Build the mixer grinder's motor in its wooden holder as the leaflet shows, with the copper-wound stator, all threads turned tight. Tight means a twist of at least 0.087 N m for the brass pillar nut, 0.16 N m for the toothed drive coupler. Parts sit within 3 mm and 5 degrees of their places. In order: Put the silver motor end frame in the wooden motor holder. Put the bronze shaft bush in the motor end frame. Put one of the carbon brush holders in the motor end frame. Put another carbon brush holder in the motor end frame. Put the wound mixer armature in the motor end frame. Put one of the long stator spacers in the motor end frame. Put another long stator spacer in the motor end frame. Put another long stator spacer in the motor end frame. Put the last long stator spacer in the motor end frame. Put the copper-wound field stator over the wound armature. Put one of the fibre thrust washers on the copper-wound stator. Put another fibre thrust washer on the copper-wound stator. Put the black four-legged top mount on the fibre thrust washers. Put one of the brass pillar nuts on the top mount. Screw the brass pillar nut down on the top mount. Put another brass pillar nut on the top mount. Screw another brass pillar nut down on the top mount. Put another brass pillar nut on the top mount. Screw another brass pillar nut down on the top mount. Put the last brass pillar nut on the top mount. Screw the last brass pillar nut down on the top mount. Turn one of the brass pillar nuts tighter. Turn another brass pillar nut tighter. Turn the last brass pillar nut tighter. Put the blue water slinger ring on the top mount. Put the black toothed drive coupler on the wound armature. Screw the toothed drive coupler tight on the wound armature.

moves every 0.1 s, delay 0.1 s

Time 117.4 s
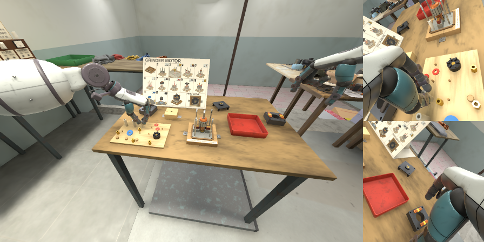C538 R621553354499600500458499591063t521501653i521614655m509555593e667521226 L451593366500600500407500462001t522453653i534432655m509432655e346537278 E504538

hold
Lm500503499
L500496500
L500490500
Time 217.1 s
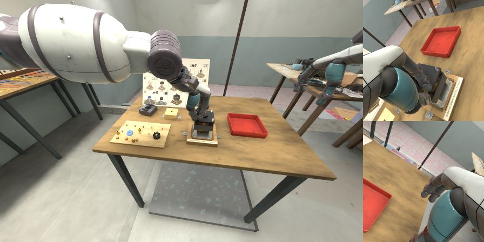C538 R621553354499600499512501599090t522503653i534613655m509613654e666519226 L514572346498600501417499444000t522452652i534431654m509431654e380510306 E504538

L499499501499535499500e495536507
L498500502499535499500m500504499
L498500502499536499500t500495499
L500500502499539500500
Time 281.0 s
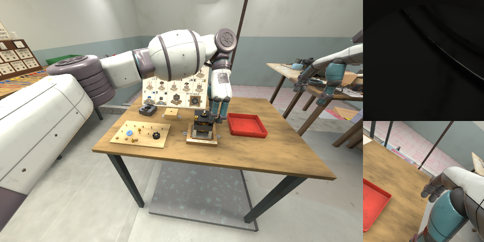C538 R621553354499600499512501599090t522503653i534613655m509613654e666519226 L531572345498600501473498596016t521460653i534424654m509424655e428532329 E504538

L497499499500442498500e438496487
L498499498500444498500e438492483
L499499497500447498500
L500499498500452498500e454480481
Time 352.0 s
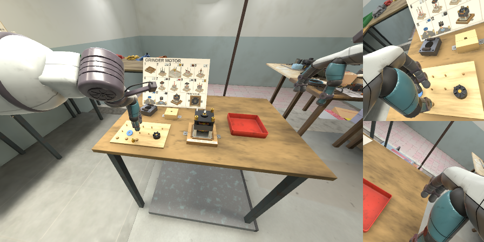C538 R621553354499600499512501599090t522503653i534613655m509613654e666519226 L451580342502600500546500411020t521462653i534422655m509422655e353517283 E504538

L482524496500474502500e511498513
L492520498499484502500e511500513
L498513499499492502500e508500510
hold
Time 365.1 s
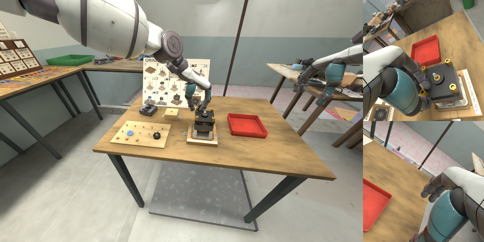C538 R621553355499600499512501599090t522503653i534613655m509613654e666519227 L516573363499600499404499471016t521460654i534424655m509424655e404474301 E504538

L499500499501478500500e498490491
L498501500501480501500e494499496
L499500500501480501500e495500497
L501499499501478500500e498499498
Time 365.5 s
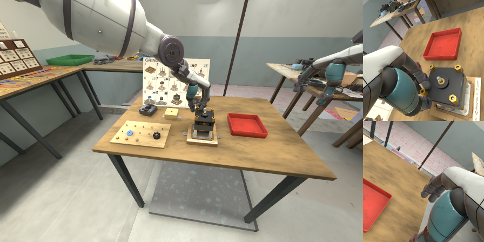C538 R621553354499600499512501599090t522503653i534613655m509613654e666519226 L516572363499600499418499443016t521460654i534424655m509424655e403472298 E504538

L501499499501476500500e502497499
L501500500501475501500e506496500
L501501500501475501500e510496501
L501501500501474500500e510499504
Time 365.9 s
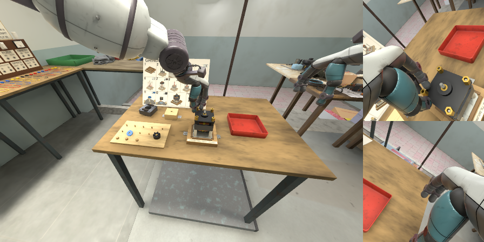C538 R621553354499600499512501599090t522503653i534613655m509613654e666519226 L516572363500600500443500418016t521460654i534424655m509424655e405471298 E504538

L501500500500467501500e510508511
L500500501500459501500e515518520
L501501501500454501500t500496500i500503500m500504500e525520524
L502501501500451502500t500494500i500505500m500506500e535520526
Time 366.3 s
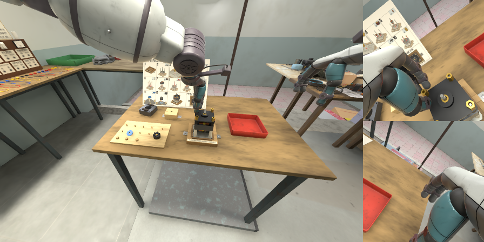C538 R621553355500600499512501599090t522503653i534613655m509613654e666519226 L517572363501600500496500400015t521459654i534424655m509424655e410477305 E504538

L502501499500455502500i500505500e534526527
L502501498500473502500t500494500i500505500m500506500e520524520
Lt500500499i500505500m500506500e508516511
L499501499500499502500i500506500
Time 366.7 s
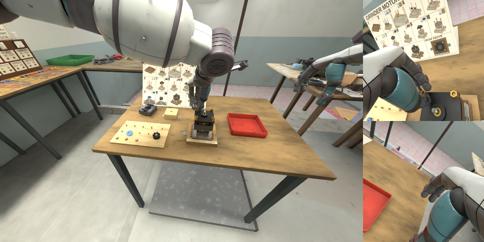C538 R621553354499600499512501599090t522503653i534613655m509613654e666519226 L517572363501600500537500407003t522454654i534431655m509431656e417486313 E504538

Lt500497499i500501500m500502499
Lt500492498i499502498m499501498
L500501499499507501500t501489498i499503498m499503497e491510503
L499501499499526501500t501492498e462537507
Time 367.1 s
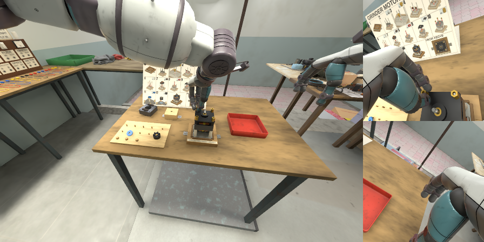C538 R621553355499600499512501599090t522503653i534613655m509613654e666519227 L517572363499600500533500406000t521452653i534431655m509432655e416488314 E504538

L497501500500544500500t501494499e442549503
L495501500500550499500
L496500500500549499500t500493498i499505498m500504498e449526488
L497501500500545499500t500492497i498506498e460523489
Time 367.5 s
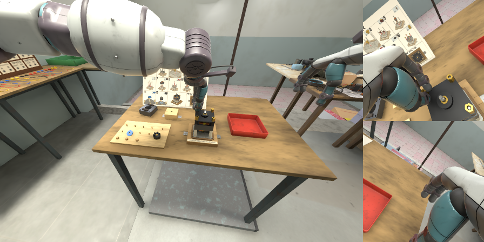C538 R621553355499600499512501599090t522503653i534613655m509613654e666519226 L517572362498600500468500405000t522451653i534430655m509433654e396503313 E504538

L497501501499541499500m500503499
L497501501499538498500e479521495
L498501501499536498500i499506498
L498501501499536499500
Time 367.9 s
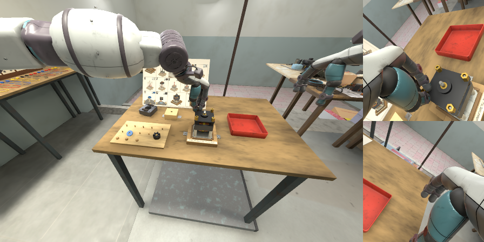C538 R621554355499600499512501599090t522503653i534613655m509613654e666519226 L516572363499600501422500437000t522450652i534430655m509433654e386512311 E504538

L498501501499536499500e497535507
L499501501499537499500t499494498i498507497
L499501502499538500500
L500501501499539500500e520526515
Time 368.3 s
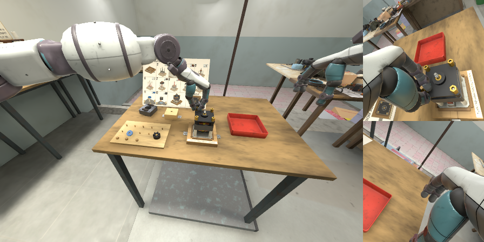C538 R621553354499600499512501599090t522503653i534613655m509613654e666519226 L516572363500600501401500486000t522450652i534430655m509433654e387525314 E504538

L500501501499542500500
L500501502498546501500e538520520
L501501502499550501500e547513521
L502501502499553501500t500493498m500502499
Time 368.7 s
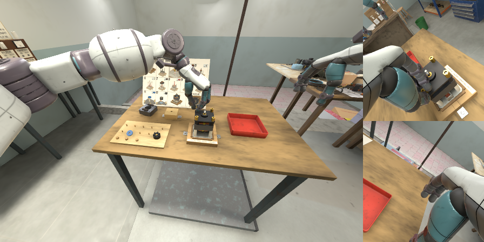C538 R621553354500600499512501599090t522503653i534613655m509613654e666519226 L516572364501600501413500550000t522451652i534430654m509433654e401534322 E504538

L502501501499556502500e563503520
L502501501499558502500
L502501501500556502500e562494513
L502501500500548502500e551486508
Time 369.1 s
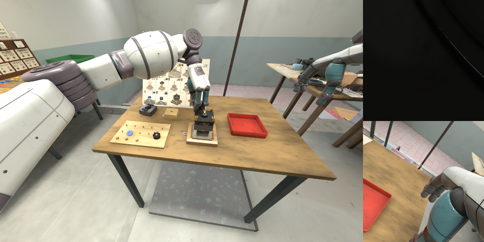C538 R621553354499600499512501599090t522503653i534613655m509613654e666519226 L517572364502600500477500597000t521451653i534431654m509433654e425535329 E504538

L502500499501542503500e539462501
L502500499501540503500e536438495
L502500499501543502500e537429489
L502500500500544501500t500494498i499505499e537437486
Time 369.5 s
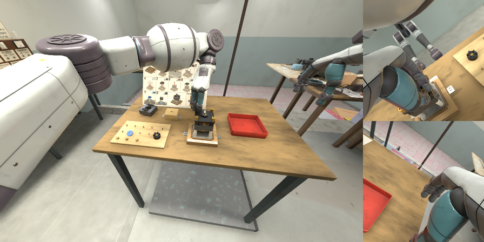C538 R621553355500600499512501599090t522503653i534613655m509613654e666519227 L518572364501600500538500593000t521451653i534431654m509433654e441514327 E504538

L501500500500531501500t500497499i499502499m500501500e525460489
L500500500501513501500t500501500i500500499m500499500
L499501500501503501500i500500499
Lt500501500i500499500m500499500
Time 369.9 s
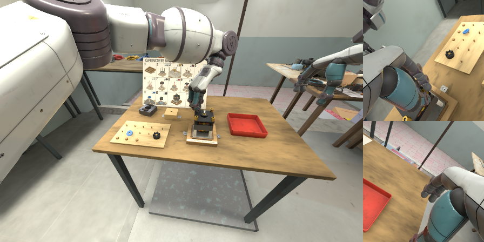C538 R621553354499600499512501599090t522503653i534613655m509613654e666519226 L518572364500600500562500579001t521453653i534430654m508433653e447504324 E504538

Lm500498500
Lt500502499i500497500m500496500
L499500501t500506500i500494500m500491501
Lt500507500i499493500m501490501
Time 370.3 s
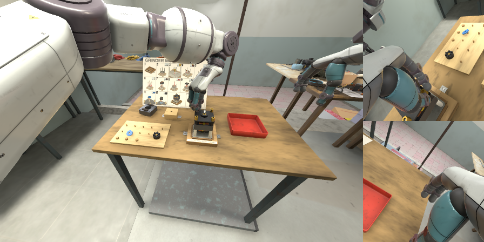C538 R621553354499600499512501599090t522503653i534613655m509613654e666519226 L518572364499600500562501579006t521455652i534427654m508429653e447504324 E504538

Li499496501m501491502
Li500500501m501495501
Li500501500m500501500
hold
hold
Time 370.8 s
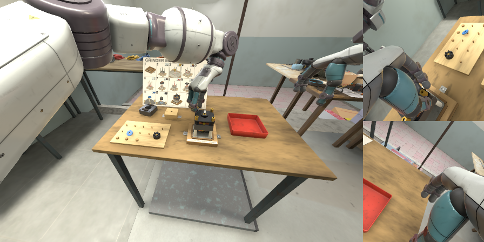C538 R621553354499600499512501599090t522503653i534613655m509613654e666519226 L518572364499600500562500579016t521460653i534424654m509423654e447504324 E504538

hold
L500500500500477500500e491502500
L499500500500454500500e478505501
L497500500500443500500e465502499
L496499500500442499500e455497496
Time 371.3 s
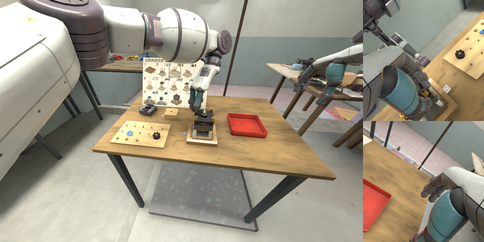C538 R621553355499600499512501599090t522503653i534613655m509613654e666519226 L518573364499600501524500597016t521460653i534424654m509423654e440505325 E504538

L496498499500443499500e448496494
L497498499500444498500e439503492
L499499498500444498500
L499501498500443498500e439488479
